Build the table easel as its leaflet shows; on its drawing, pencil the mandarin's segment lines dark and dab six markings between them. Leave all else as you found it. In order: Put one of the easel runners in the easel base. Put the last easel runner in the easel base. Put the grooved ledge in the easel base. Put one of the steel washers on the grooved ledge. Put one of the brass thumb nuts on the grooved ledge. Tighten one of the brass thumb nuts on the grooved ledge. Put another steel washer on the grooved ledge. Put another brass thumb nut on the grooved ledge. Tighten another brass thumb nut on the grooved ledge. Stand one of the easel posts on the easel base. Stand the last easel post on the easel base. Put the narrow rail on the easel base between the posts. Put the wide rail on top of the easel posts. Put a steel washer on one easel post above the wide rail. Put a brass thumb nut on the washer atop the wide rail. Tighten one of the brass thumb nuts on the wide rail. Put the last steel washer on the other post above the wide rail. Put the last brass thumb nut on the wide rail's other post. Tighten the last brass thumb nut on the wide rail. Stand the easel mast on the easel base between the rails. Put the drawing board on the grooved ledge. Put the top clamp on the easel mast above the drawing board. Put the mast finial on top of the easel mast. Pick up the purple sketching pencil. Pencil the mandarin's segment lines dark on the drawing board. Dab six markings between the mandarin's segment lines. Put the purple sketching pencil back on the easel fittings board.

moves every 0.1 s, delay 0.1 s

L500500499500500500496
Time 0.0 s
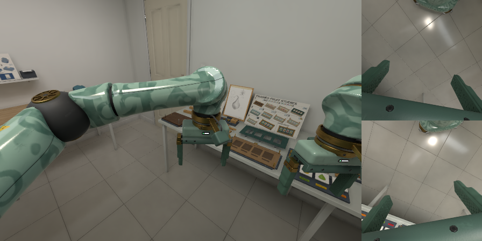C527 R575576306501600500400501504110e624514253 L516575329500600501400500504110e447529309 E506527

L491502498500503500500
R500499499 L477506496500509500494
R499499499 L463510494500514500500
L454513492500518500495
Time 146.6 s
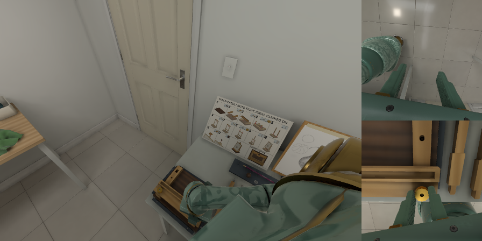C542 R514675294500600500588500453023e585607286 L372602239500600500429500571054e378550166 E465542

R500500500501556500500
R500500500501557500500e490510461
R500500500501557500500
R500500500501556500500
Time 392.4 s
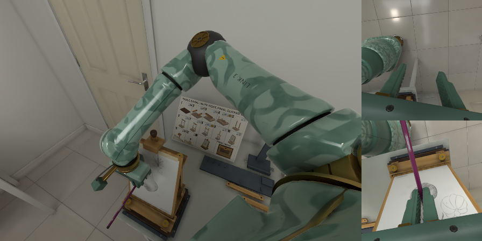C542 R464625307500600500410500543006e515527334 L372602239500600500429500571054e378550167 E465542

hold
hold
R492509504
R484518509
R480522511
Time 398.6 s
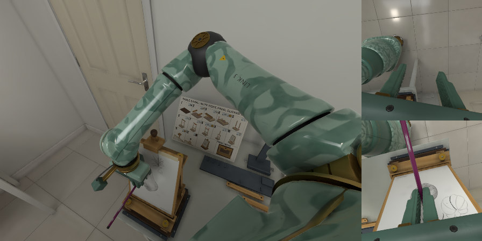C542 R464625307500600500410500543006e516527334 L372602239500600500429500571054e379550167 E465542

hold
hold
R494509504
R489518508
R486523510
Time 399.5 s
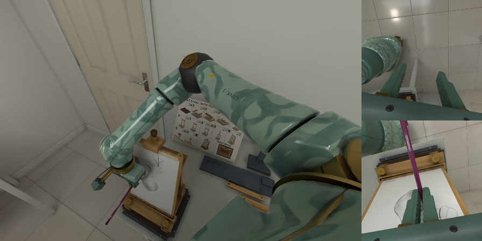C542 R456636312500600500410500543006e511537333 L372602239500600500429500571054e379550166 E465542

R500505507
R502501506
R503500505
R503497503
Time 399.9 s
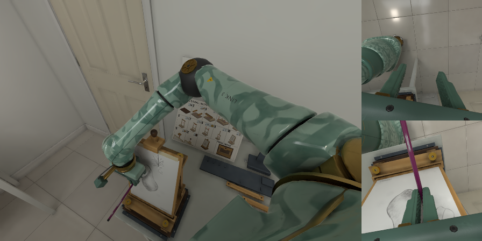C542 R456638315500600500410500543006e511540333 L372602239500600500429500571054e378550166 E465542

R503494502
R502492502
R501492503
R500492503
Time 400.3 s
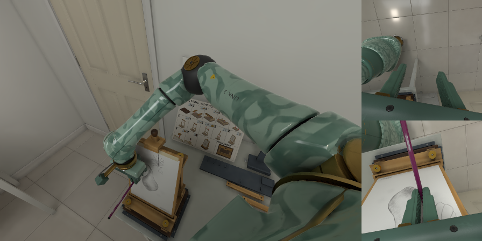C542 R457636316500600500410500543006e513539334 L372602239500600500429500571054e378550167 E465542

R498492504
R497492504
R497493504
R496494504
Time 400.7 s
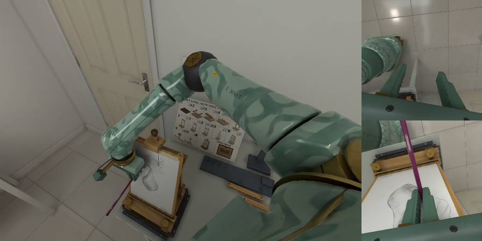C542 R456633317500600500410500543006e513537334 L372602239500600500429500571054e379550167 E465542

R495494504
R495495504
R495496504
R496498503
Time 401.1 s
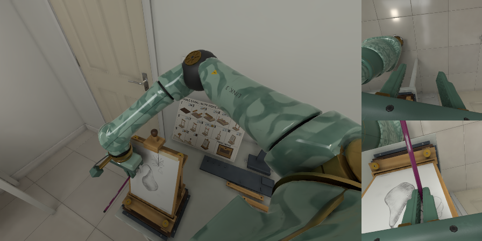C542 R454631319500600500410500543006e513536334 L372602239500600500429500571054e379550167 E465542

R498499501
R499499496
R498499492
R501506491
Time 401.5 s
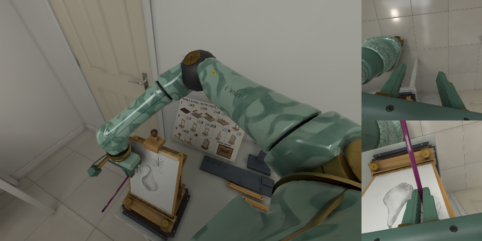C542 R453630318500600500410500543006e512536333 L372602239500600500429500571054e378550166 E465542

R506514491
R509519491
R509518492
R506511497
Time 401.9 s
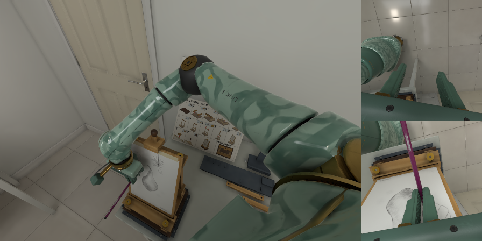C542 R455636314500600500410500543006e511539333 L372602239500600500429500571054e378550166 E465542

R504504502
R503501504
hold
R502497502
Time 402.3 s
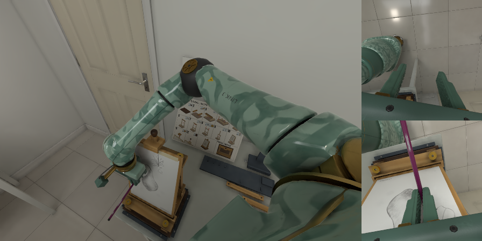C542 R456639315500600500410500543006e512540333 L372602239500600500429500571054e379550166 E465542

R503494502
R502492503
R501491503
R499491503
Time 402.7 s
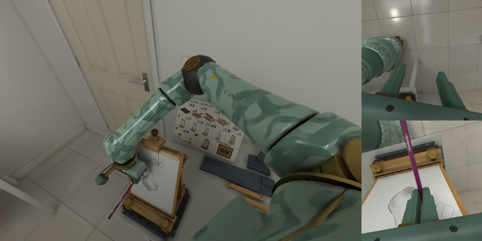C542 R457636316500600500410500543006e513539334 L372602239500600500429500571054e378550167 E465542

R498492504
R497493504
R497493504
R496493504
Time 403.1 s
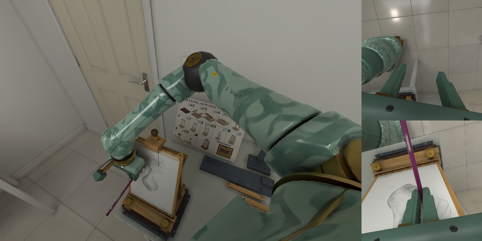C542 R456633317500600500410500543006e513537334 L372602239500600500429500571054e379550167 E465542

R495494504
R495496504
R495497504
R496498502
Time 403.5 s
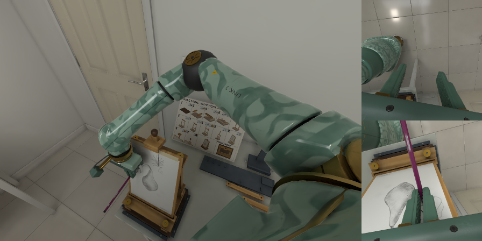C542 R454631319500600500410500543006e513536334 L372602239500600500429500571054e379550167 E465542

hold
hold
hold
R500497494
R502494487
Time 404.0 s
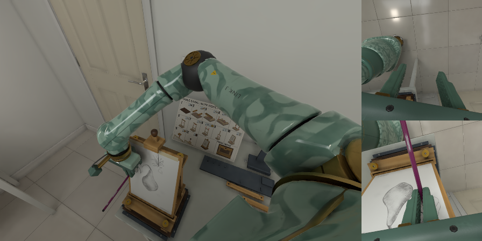C542 R453631319500600500410500543006e512536333 L372602239500600500429500571054e378550167 E465542

R510491481e499484498
R520489478e505481501
R524489479
R523490482
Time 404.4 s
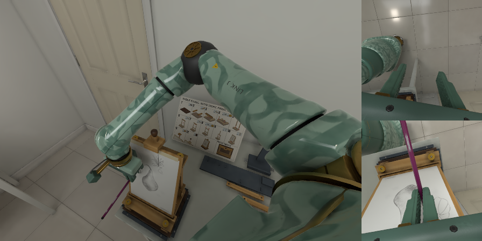C542 R457627312500600500410499543006e513531333 L372602239500600500429500571054e379550167 E465542

R516493488
R507497494
R502499498
hold
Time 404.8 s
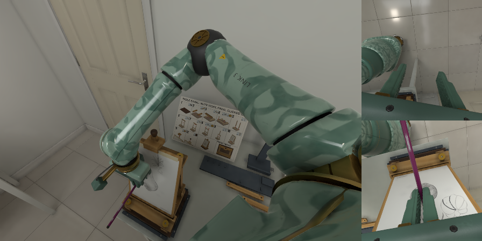C542 R463624307500600500410500543006e515526334 L372602239500600500429500571054e378550166 E465542

hold
hold
R492509504
R484519509
R480523512
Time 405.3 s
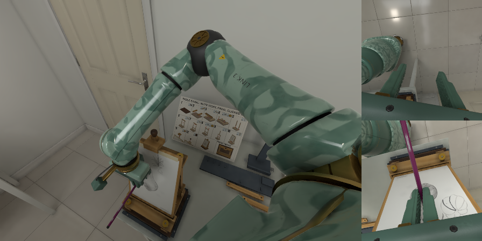C542 R462626307500600500410500543006e514528333 L372602239500600500429500571054e378550167 E465542

R480522512
R481521512
R483520511
R490514511
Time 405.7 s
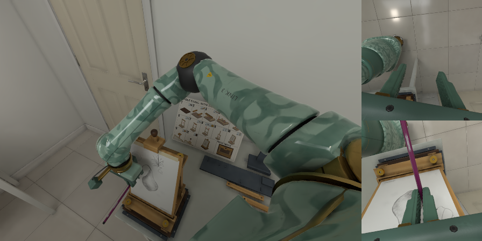C542 R454635312501600500410501543006e509538332 L372602239500600500429500571054e379550166 E465542

R497508510
R501503508
R503501505
R503498503
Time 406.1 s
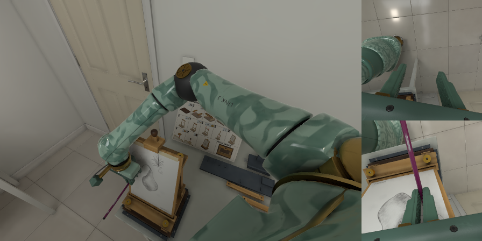C542 R452640316500600500410500543006e508542331 L372602239500600500429500571054e379550166 E465542

R504495502
R504492502
R504492502
R504492502
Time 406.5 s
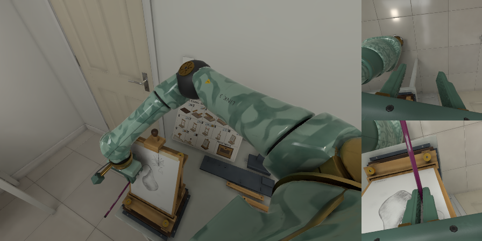C542 R453638317500600500410500543006e510541332 L372602239500600500429500571054e379550167 E465542

R502492502
R501492503
R501492503
R501492502
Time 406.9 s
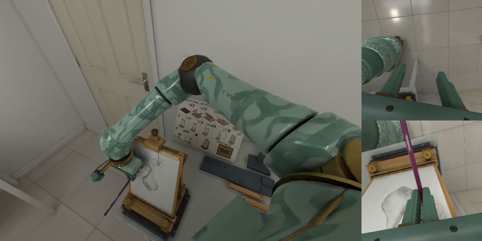C542 R453635318500600500410500543006e511538333 L372602239500600500429500571054e379550167 E465542

R500492503
R499493503
R498493503
R499496502
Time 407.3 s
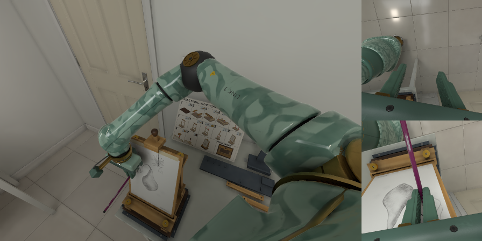C542 R453632319500600500410500543006e512536333 L372602239500600500429500571054e378550167 E465542

hold
hold
hold
R499499496
R497499493
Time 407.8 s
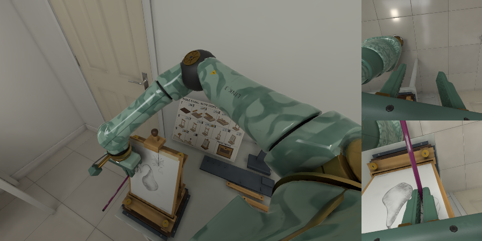C542 R453631319500600500410500543006e512536333 L372602239500600500429500571054e379550167 E465542

R493506494
R491515498
R490520499
R491519500
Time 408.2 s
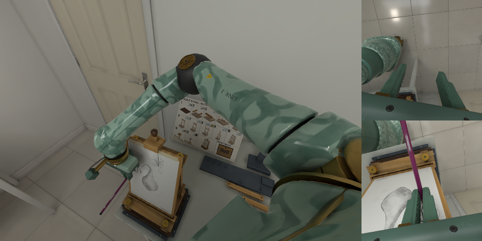C542 R450634317500600500410500543006e509539332 L372602239500600500429500571054e378550167 E465542

R495512502
R500504504
R502500504
R502500503
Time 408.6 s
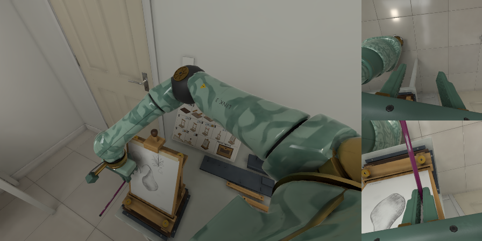C542 R448639318500600500410500543006e507544330 L372602239500600500429500571054e379550166 E465542

R503498501
R505496500
R506494500
R506493500
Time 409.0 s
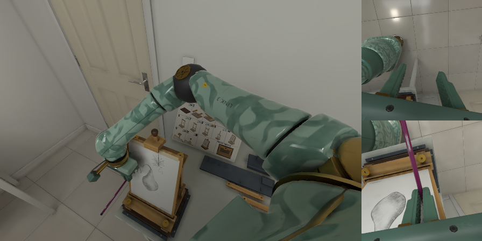C542 R449638319500600500410500543006e508543331 L372602239500600500429500571054e379550167 E465542

R505492501
R505492501
R504493501
R504493501
